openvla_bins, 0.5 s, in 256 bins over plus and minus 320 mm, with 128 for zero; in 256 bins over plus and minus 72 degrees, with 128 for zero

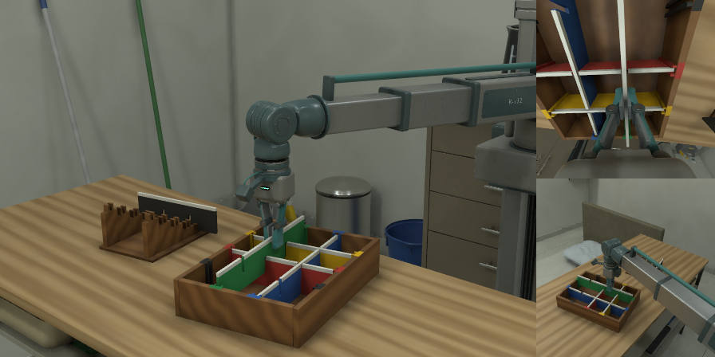R 10 115 1502, 2 95 30, -87 -13 48, 4. Base. Camera 1470, -2 -95 -30

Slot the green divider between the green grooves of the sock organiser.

128 137 131 128 128 128 0 128 128 128
